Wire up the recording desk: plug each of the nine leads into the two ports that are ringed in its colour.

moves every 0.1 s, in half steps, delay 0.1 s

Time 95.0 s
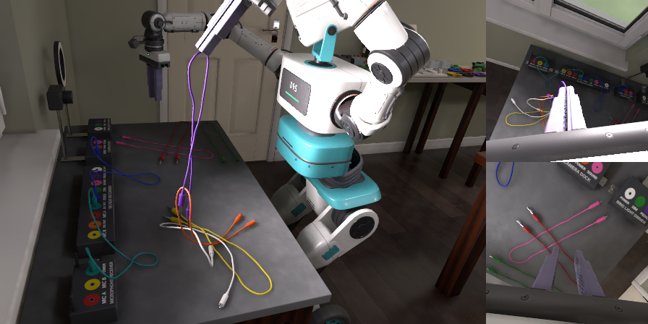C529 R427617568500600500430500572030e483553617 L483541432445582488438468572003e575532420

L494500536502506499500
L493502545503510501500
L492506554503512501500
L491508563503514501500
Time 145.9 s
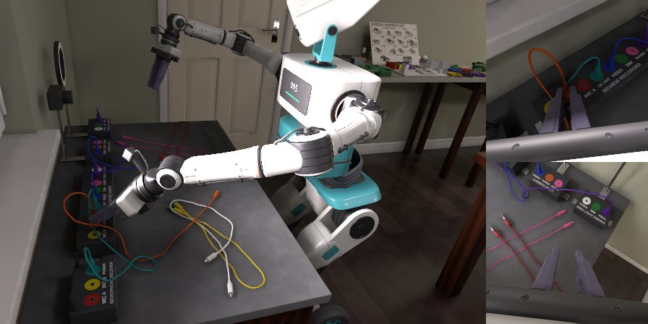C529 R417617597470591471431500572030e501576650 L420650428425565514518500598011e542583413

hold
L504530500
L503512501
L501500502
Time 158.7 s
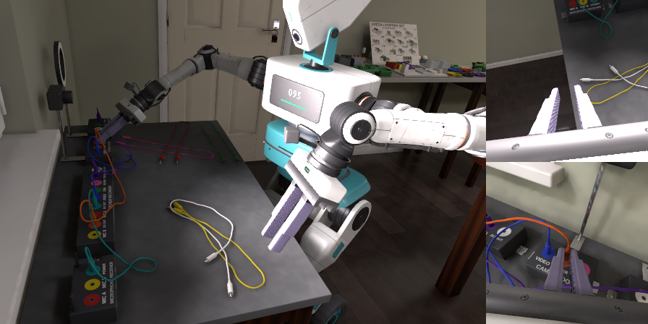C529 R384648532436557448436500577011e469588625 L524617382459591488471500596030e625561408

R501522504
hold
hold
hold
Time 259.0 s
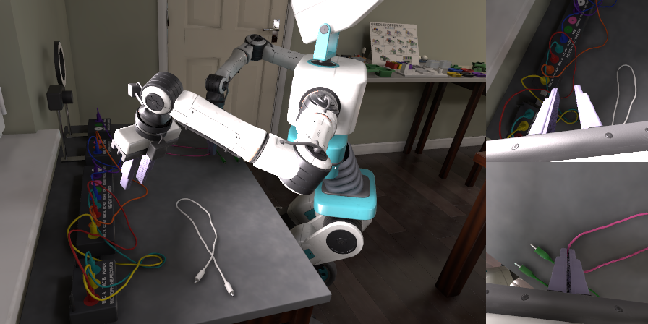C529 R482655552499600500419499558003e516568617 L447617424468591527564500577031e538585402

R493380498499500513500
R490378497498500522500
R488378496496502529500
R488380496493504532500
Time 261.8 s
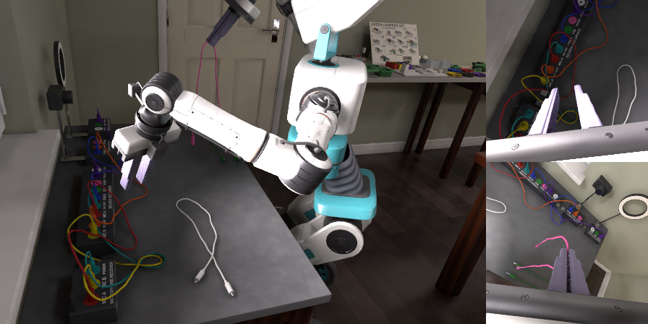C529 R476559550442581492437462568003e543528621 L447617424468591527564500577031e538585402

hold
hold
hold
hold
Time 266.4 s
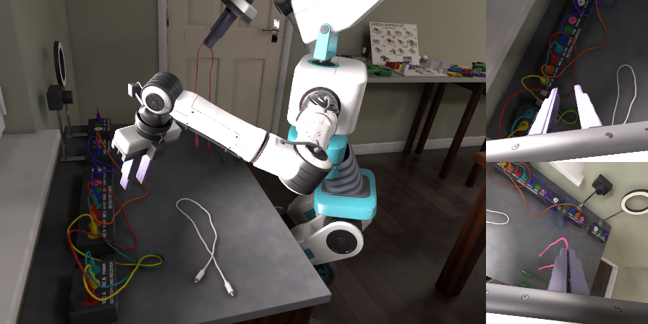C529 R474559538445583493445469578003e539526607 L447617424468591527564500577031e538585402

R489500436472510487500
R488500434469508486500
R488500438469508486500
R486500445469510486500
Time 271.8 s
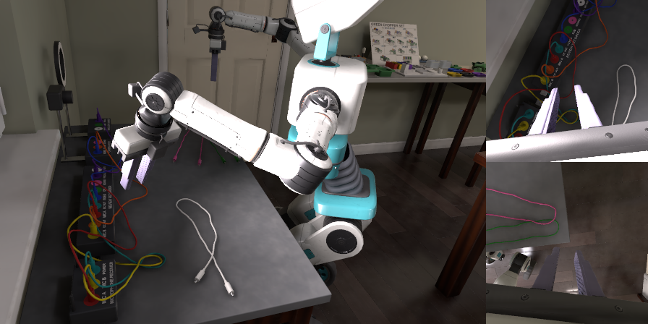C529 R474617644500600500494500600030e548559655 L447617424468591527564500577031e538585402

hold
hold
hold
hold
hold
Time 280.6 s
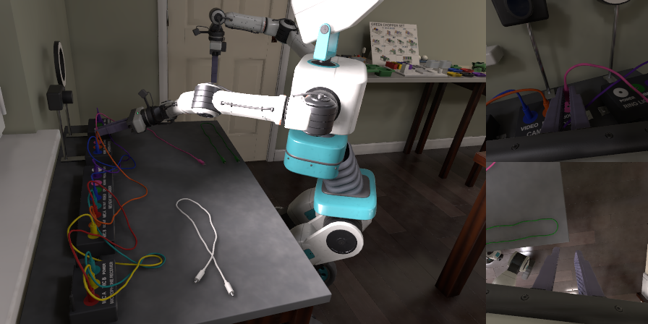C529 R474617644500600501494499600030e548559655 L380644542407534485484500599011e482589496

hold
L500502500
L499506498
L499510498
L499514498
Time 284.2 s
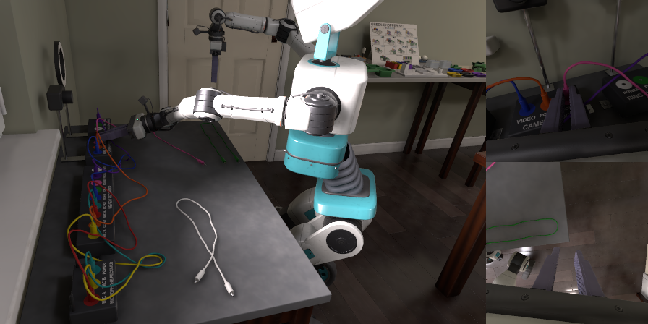C529 R474617644500600501494499600030e548559655 L380650541407534484483500599011e482593498

hold
L501504502499500498511
hold
hold
hold
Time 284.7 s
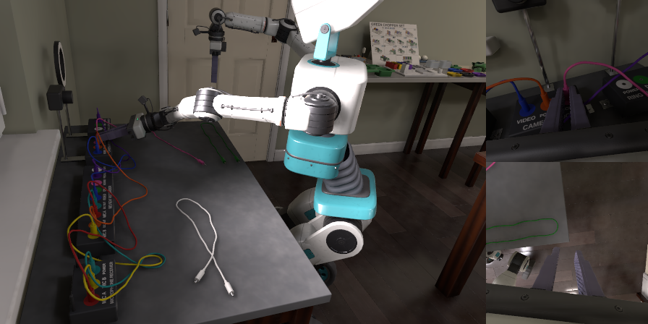C529 R474617644500600501494499600030e548559655 L380650542407534484484501599022e483593499

L506496500501500497500
L522486502502500493500
L540476504501500487500
L556466507503502480500
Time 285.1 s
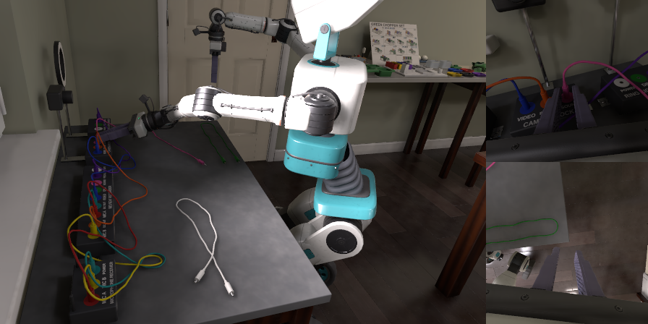C529 R474617644500600501494499600030e548559655 L383648542409538485484501599022e481588495

L577464508503506469500
L599464504504514458500e496416427
L610468502503522450509
L611476500501530446500
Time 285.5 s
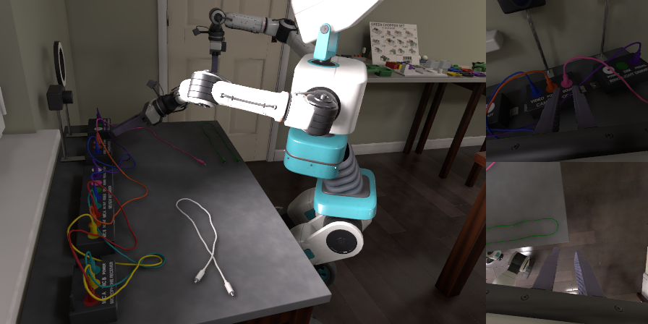C529 R474617644500600501494499600030e548559655 L402640544420560493492501600022e480571480

L606484497499534445500
L601490497496536448500
L599494498492538450500
L597500496488538449500
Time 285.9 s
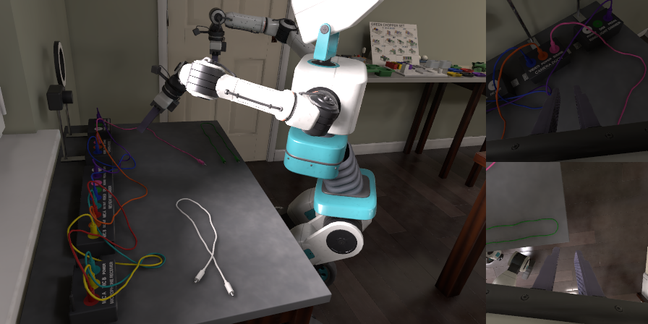C529 R474617644500600501494499600030e548559655 L425637543450586509518501598031e482565466

L594504495484538451500
L592508494481540454500
L592510494478540457500
L591514492476540458500
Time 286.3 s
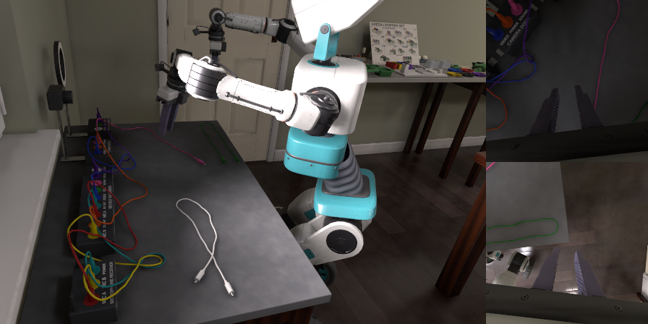C529 R474617644500600501494499600030e548559655 L446637542485599507547501588031e482566469

L589520493472540459500
L589528493470540464500
L582536491470538471500e498516565
L569544491474532476500
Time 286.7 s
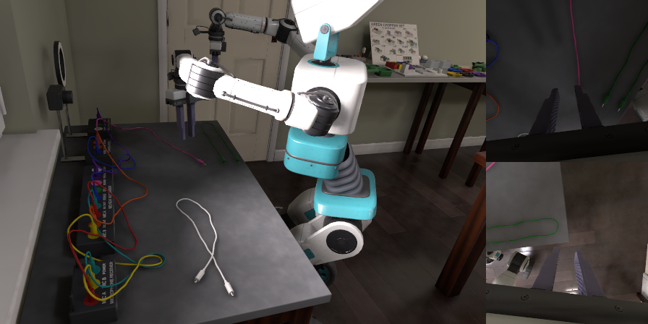C529 R474617644500600501494499600030e548559655 L465643541513598485572501569031e481570482

L549546495481522484500
L526540497
L510526498497502499500
L504512499
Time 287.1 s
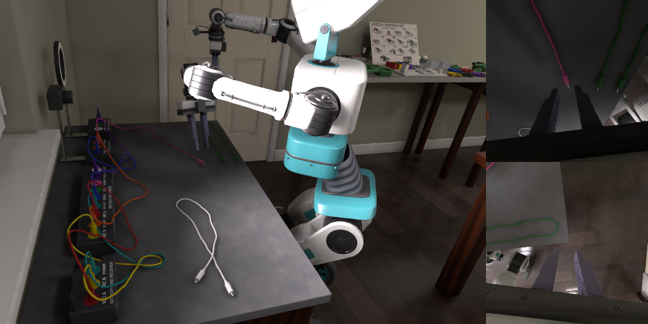C529 R474617644500600501494499600030e548559655 L475652540520594472581501559031e481575487

hold
hold
L498516501500488500500
L497532499500480500500
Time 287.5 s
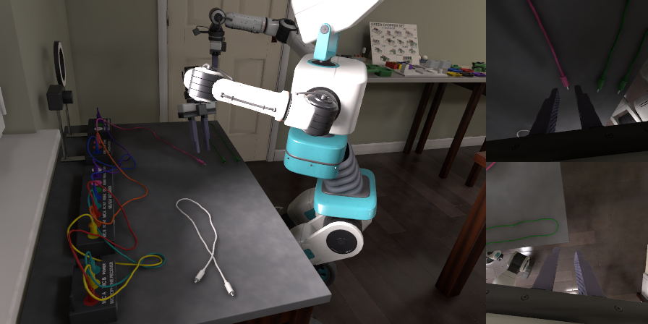C529 R474617644500600501494499600030e548559655 L475653540520594472580501559031e480576487

L497540499502480499500
L497542499500484500500
L498534501
L500522500
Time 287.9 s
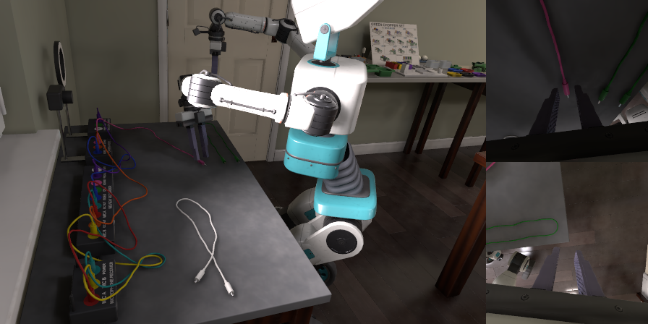C529 R474617644500600501494499600030e548559655 L474662539524594475571500570031e480581487

L500510500
L500504500
L500502500500500500470
hold
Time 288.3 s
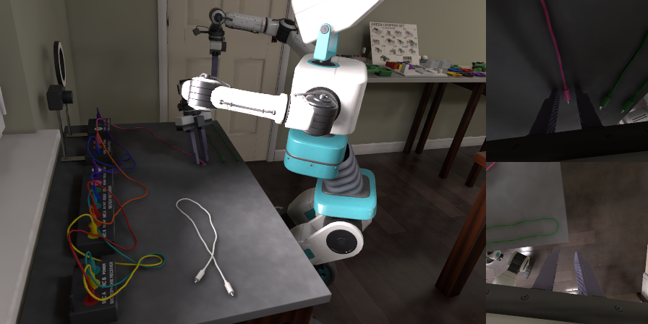C529 R474617644500600501494499600030e548559655 L474663539524594475571500570031e480581487

hold
hold
hold
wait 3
L499484498
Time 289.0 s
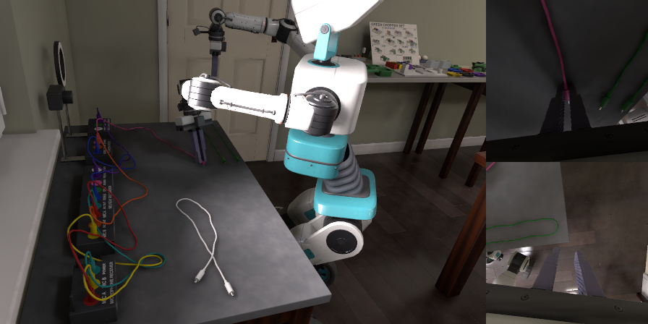C529 R474617644500600501494499600030e548559655 L475663540524594475571500570011e480581487

L497464497501498502500
L492442495503496503500
L484426485506492504500
L467418468513482512500
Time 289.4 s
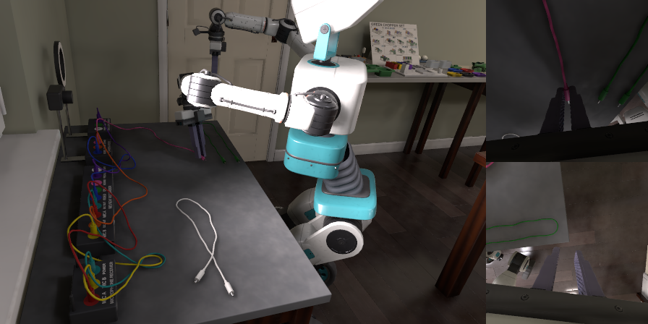C529 R474617644500600501494499600030e548559655 L473654539523595477570501572011e480575482

L449418453519472523500
L436426443522466530500
L432438438521460535500e532458384
L430450436520458537500
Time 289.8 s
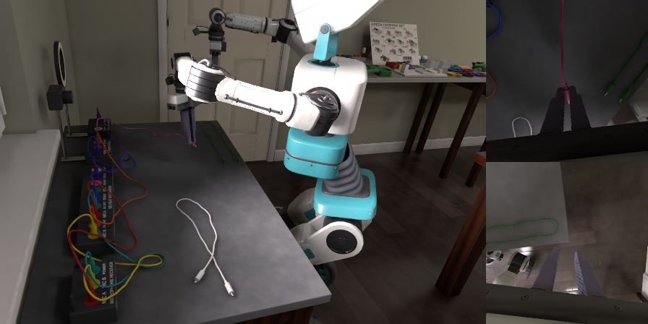C529 R474617644500600501494499600030e548559655 L461637528507600495552501586011e485564457

L430458436517458541500
L430464436513458542500
L430470436510458543500
L428474439506458545500
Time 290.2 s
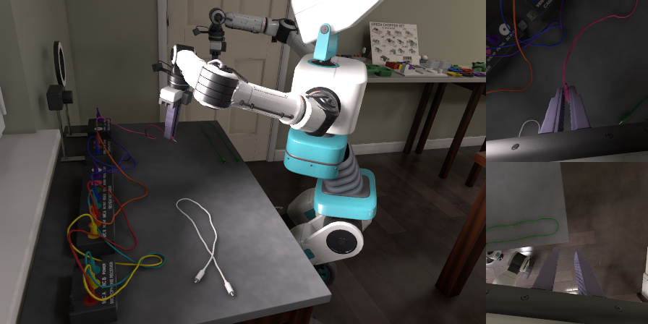C529 R474617644500600501494499600030e548559655 L446628513475597505521500598011e493562439

L428476439504458545500
L430482436500458545500
L429484435496458546500
L430488436491458546500e492500512
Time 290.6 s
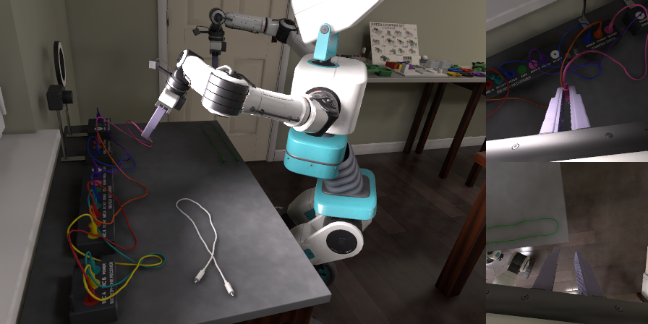C529 R474617644500600501494499600030e548559655 L430623499444582493489501599011e496563434

L430492436489458545500e483500528
L427494435484458544500e471508543
L425502434482458543500e463518556
L424514432478458540500e458530566
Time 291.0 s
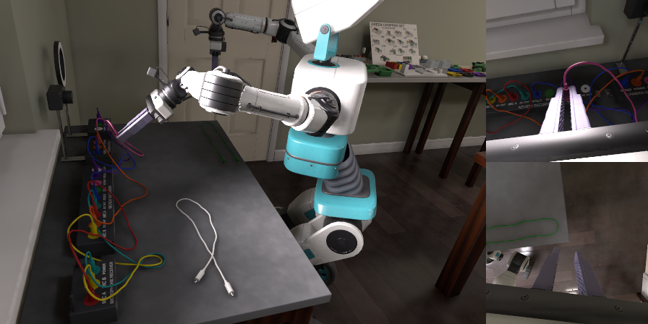C529 R474617644500600501494499600030e548559655 L414622485426558465457501590011e490565442

L429530435477460536500e459542573
L452554456483474523500
L475576479493490511500
L490580491499498503500
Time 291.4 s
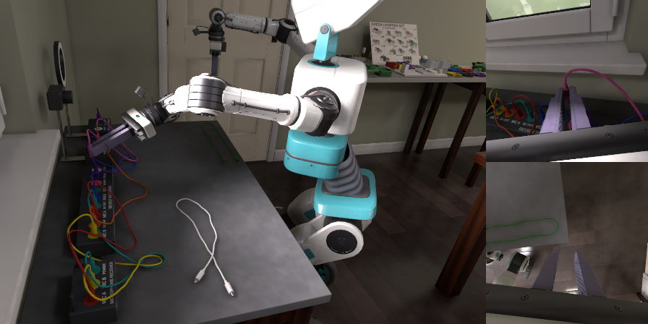C529 R474617644500600501494499600030e548559655 L401631473428535441437501578011e483575455

L499572498
L507548508
L511522513
L511508513
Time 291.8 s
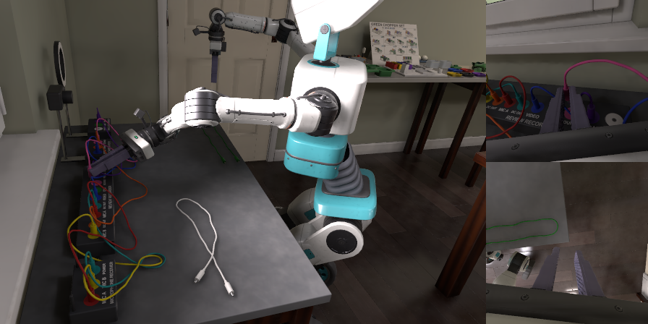C529 R474617644500600501494499600030e548559655 L402643473428535440437500577011e482581457

L509504512
L505502509
hold
hold
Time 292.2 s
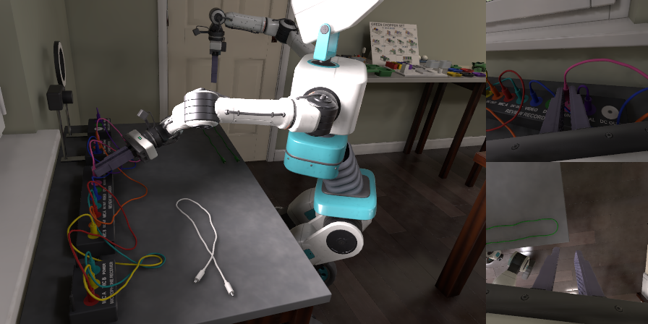C529 R474617644500600501494499600030e548559655 L403644475428535440437501577011e481582458

hold
L500506500
L499510498
L500514500
L500518500
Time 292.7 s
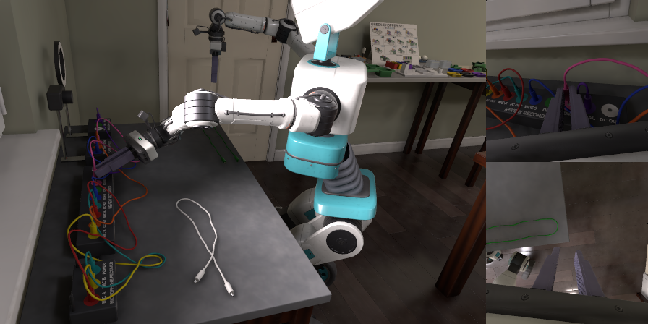C529 R474617644500600501494499600030e548559655 L403646475428535440437501577011e481583459

L502520499
L503522501
L502522499e498504507
hold
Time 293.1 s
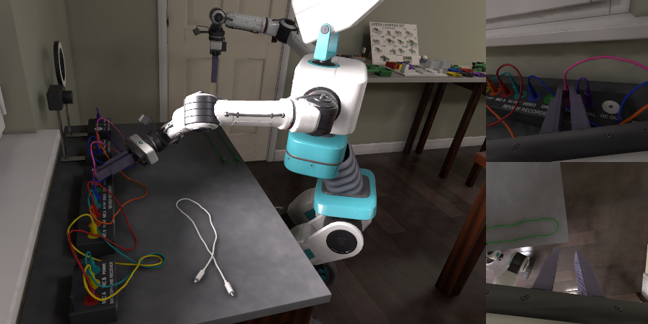C529 R475617644500600501494499600030e548559655 L403648475427533440436500577011e481584460

hold
hold
L502536499
L502554499
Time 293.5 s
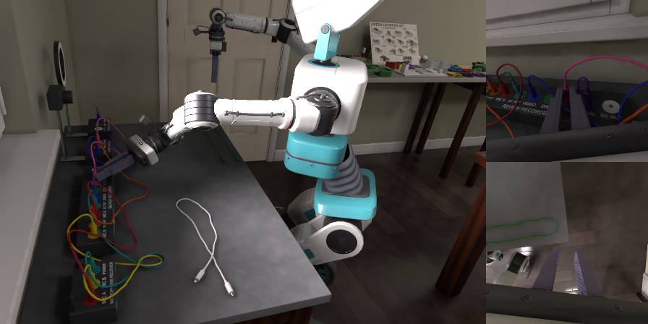C529 R475617644500600501494499600030e548559655 L403648475427533440436500577011e481585461

L502550499
L503542501
L503526501
L501508502
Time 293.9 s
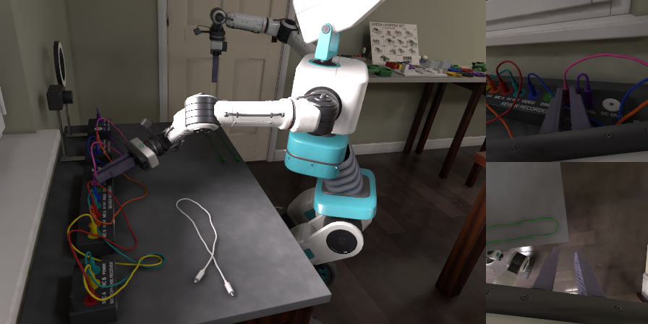C529 R475617644500600501494499600030e548559655 L403649475427530439436500577011e481586461

L498500501
L499494503
L499498503
L499504503
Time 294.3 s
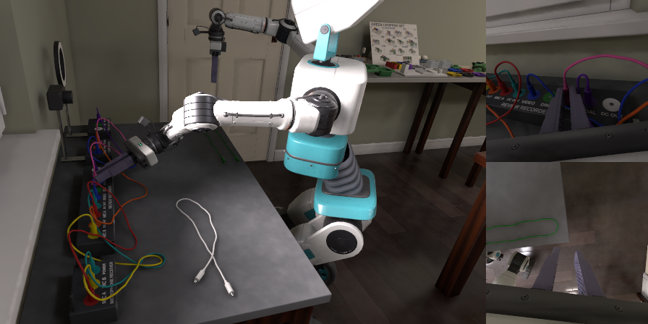C529 R474617644500600501494499600030e548559655 L403649475428535440436501577011e481584460

hold
hold
L499504503500502500510
hold
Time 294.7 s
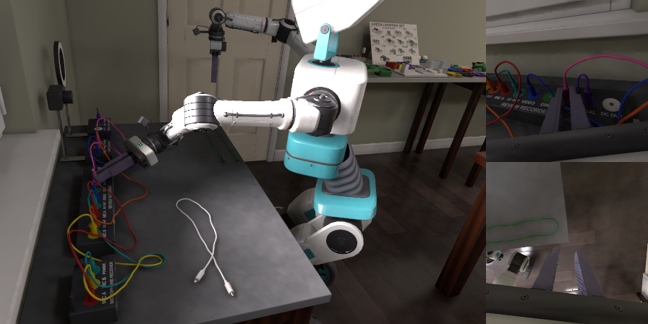C529 R474617644500600501494499600030e548559655 L403649475428534440436501577011e481585460

hold
L499504503502500499500
L503500501
L514492510505500496500
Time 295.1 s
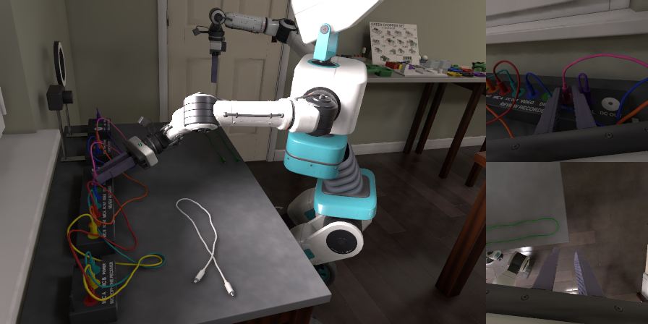C529 R474617644500600501494499600030e548559655 L403650475428535440437501577021e481585460

L527480520507502491500
L544468526513504483500
L561462522518508474500e519448448
L573462501522524466500e544444399
